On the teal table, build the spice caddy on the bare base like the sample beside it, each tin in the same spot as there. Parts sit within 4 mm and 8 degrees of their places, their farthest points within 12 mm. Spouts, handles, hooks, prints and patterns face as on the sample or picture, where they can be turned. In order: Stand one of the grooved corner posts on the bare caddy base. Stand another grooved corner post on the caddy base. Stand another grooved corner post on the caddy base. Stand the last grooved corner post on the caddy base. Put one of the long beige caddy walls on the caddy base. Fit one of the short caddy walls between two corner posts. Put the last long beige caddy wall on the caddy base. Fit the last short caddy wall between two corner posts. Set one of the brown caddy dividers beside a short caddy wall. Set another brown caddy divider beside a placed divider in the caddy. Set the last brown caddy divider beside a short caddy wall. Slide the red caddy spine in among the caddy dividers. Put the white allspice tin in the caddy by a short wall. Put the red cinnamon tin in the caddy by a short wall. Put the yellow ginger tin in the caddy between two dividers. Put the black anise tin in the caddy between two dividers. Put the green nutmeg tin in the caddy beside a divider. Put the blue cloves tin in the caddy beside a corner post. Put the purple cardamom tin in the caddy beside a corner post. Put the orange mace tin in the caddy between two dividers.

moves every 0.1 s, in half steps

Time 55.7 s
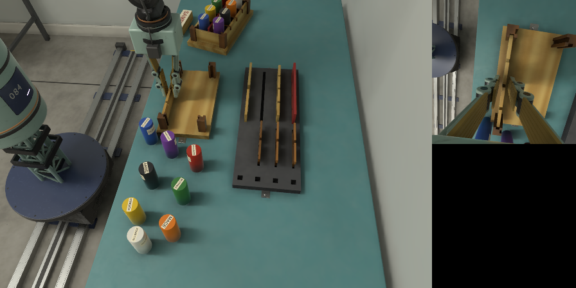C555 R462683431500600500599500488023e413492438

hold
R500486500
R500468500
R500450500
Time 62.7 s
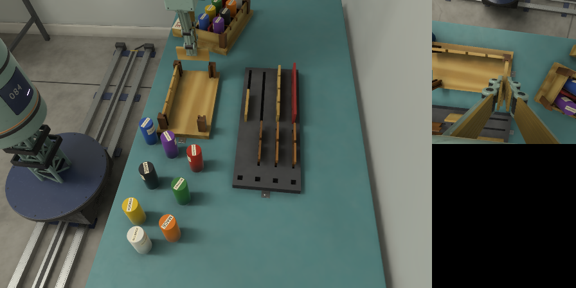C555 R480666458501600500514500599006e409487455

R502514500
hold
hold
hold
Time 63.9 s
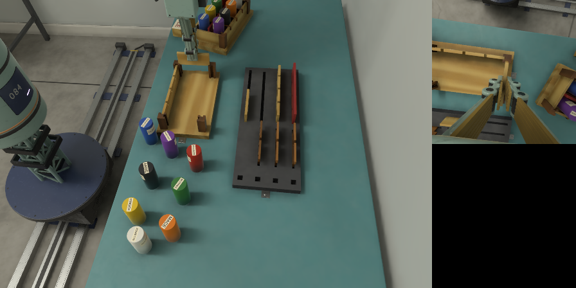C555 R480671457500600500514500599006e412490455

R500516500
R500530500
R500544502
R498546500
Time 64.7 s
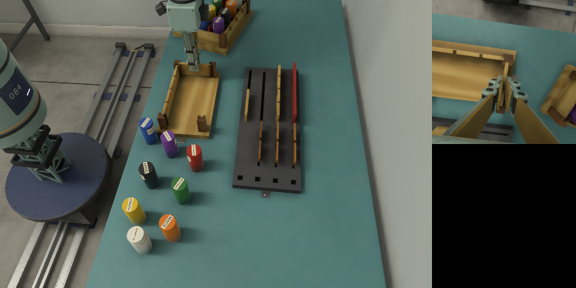C555 R480682457500600500514500599006e419496456

R498520500
R498516500
R498518500
hold
R498514500
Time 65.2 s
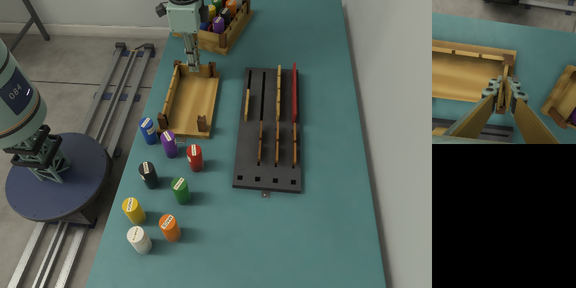C555 R480683458500600500514500599006e419497456

R498508500500500500517
R498506500
hold
hold
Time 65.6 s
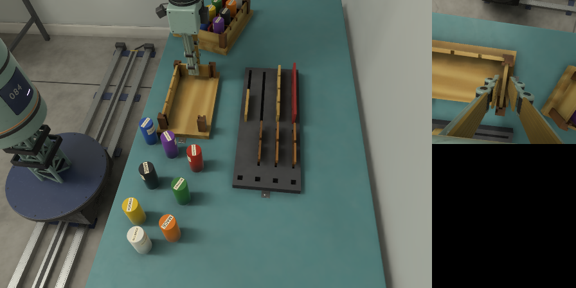C555 R480684458500600500513500599023e420498456

hold
hold
hold
R500484500
R500468500
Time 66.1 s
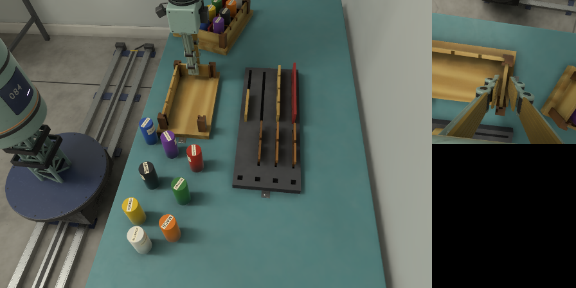C555 R480683458500600500514500599023e419497456

R500448500
R504440499500502500500
R519444492500512500500
R536460486500524502504
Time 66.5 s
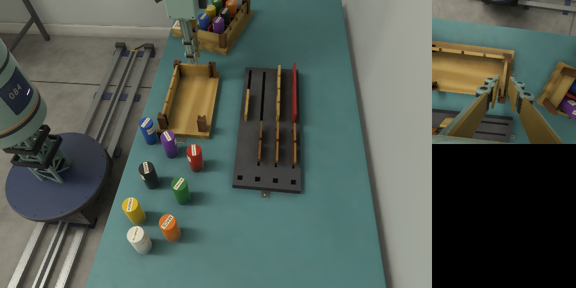C555 R481671457501600500517500599023e412490455

R551482480500532502500
R554496477500538502500
R558504474500538500500
R558508474500538498500
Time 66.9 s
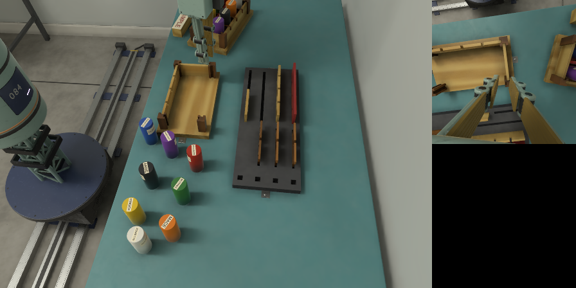C555 R492668452499600500542500591027e416494452

R556508477500538498500
R558508476500538498500
R558510474500538498500
R556508475499538496500
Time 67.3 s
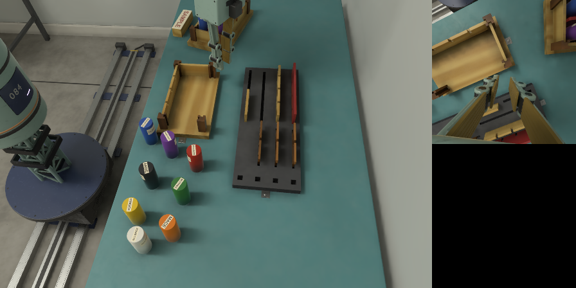C555 R505670447498600500566501575027e423501449

R556508477499538496500
R558510476500538498500
R558510476500538498500
R558508474497538497500
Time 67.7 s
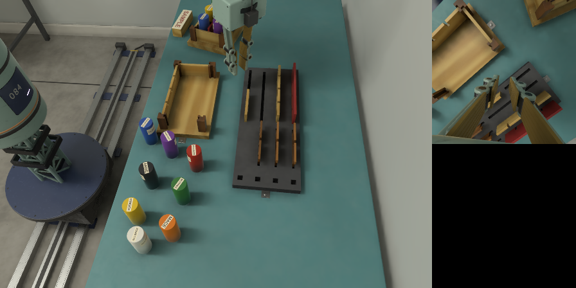C555 R517672442498600501585501553027e430509446

R556508477497538497500
R556508477499538496500
R558510476500536498500
R556508477500536498500
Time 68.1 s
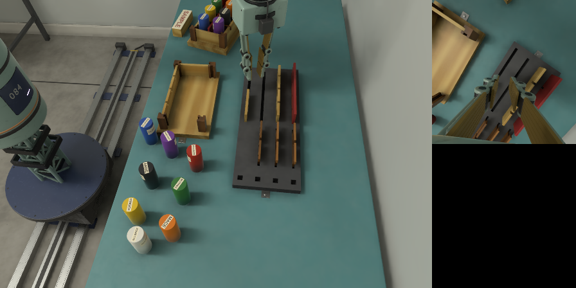C555 R529673437498600500596502527027e436519443

R556510477499538496500
R554508475499538496500
R554506477499534496500
R549508480499530496500
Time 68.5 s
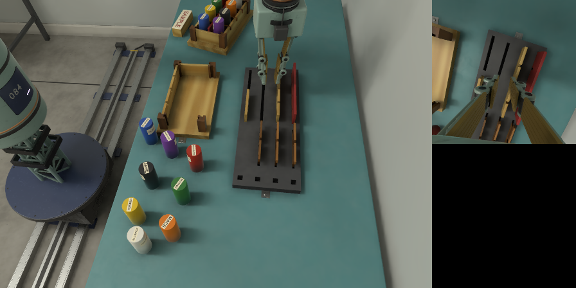C555 R541675432499600500600501500027e442529440

R534506486499524496500
R522504491499516496500
R511502495
hold
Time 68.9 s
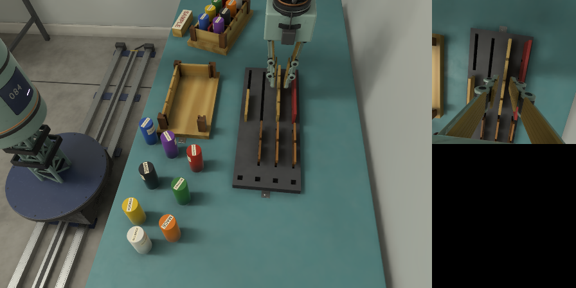C555 R547676430499600500599501487027e444534439

hold
hold
R500510500500500500500
R500524500
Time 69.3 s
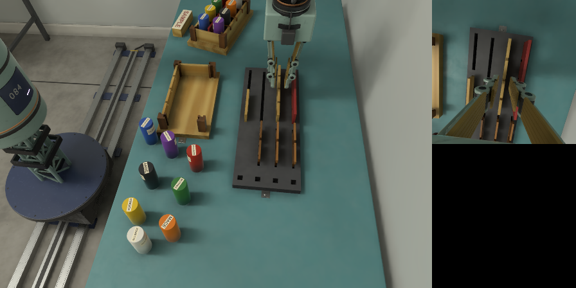C555 R547676430500600500599500487027e444533439

R500540500
R500544500
R500536500
R500524500
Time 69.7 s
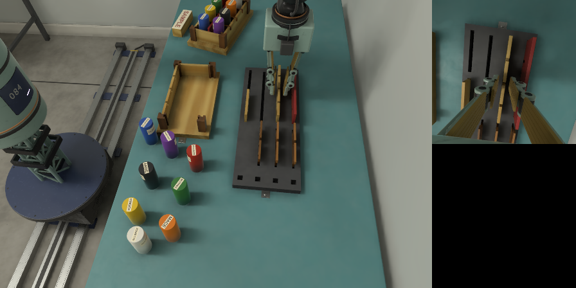C555 R547685430500600500599500487027e447538439

hold
R500502500
hold
R500500500500500500473
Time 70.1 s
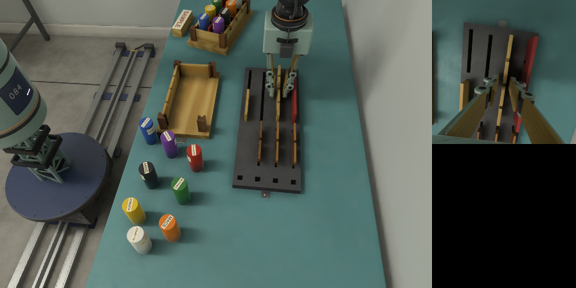C555 R547686430500600500599500487027e447539439

hold
hold
hold
hold
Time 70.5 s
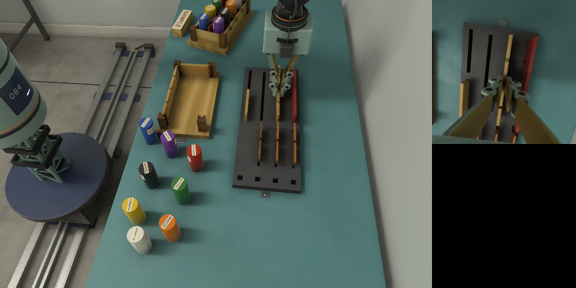C555 R547686430500600500599500487007e447539439

hold
hold
hold
hold
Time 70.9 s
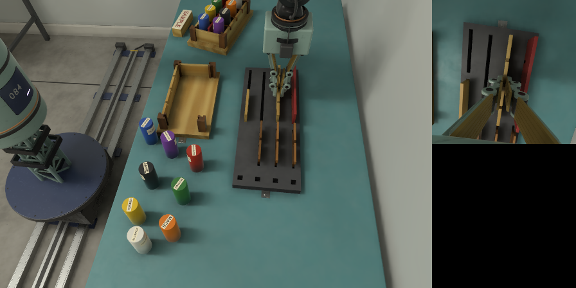C555 R547686430500600500599500487006e447539439

hold
R500488500
R500472500
R496452501
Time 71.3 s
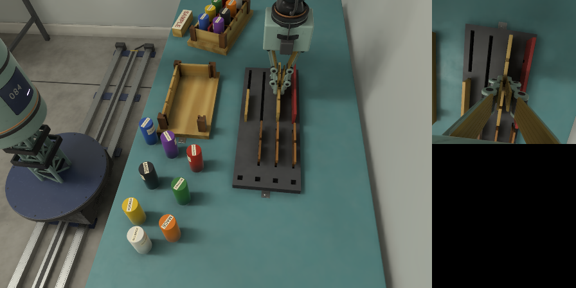C555 R547682430500600500599500487006e446537439

R490444500
R463444498
R436450496
R413460498
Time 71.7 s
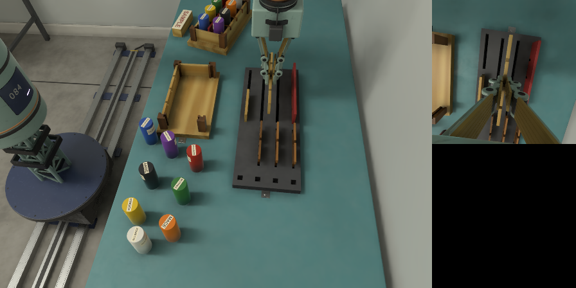C555 R537671429502600500599498487006e439524439

R403468496
R398478495
R396480495
R396482495
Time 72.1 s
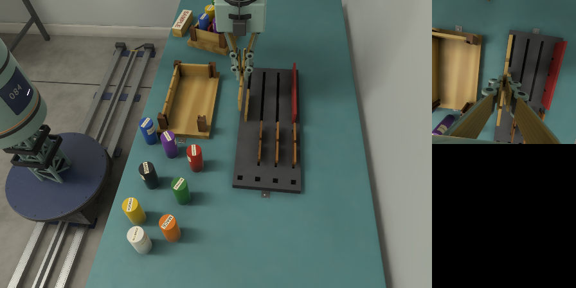C555 R515666429502600500599498487006e426506438

R396482495
R402486494
R411490496
R432504497
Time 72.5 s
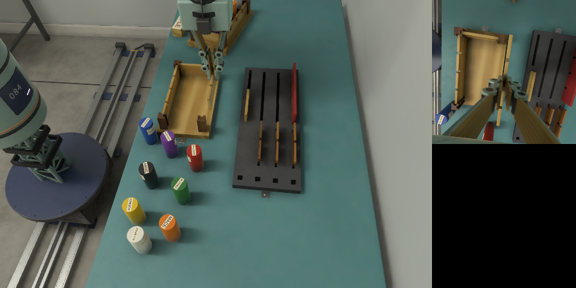C555 R495664428502600500599498487006e415493438

R454516498
R477524497
R494524499
R502514500
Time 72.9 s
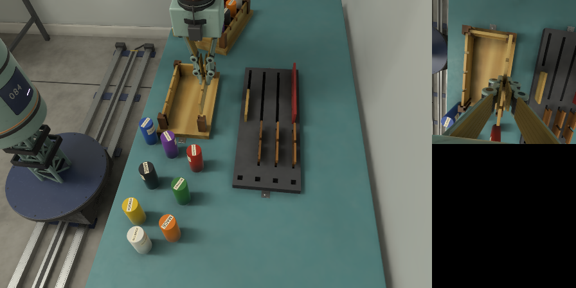C555 R491668427500600500599500487006e415493437

hold
hold
hold
hold
R500502500
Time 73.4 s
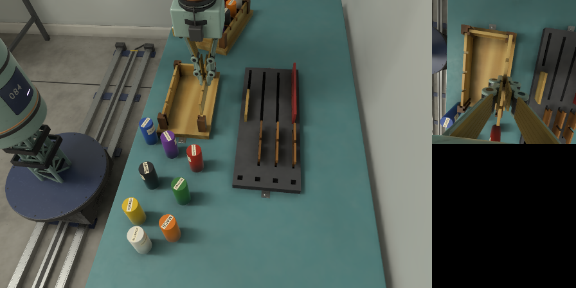C555 R491668427500600500599500487006e415494437

R500504500
R500508500
R500508500
R500510500
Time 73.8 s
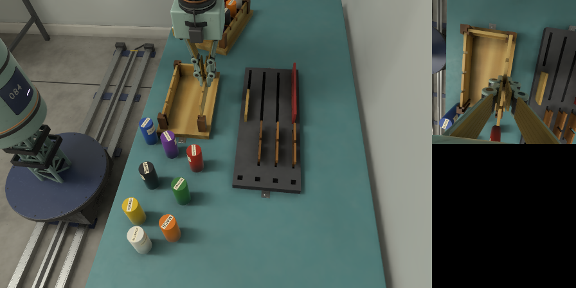C555 R491670427500600500599500487006e416495437

R500512500
R500510500
hold
hold
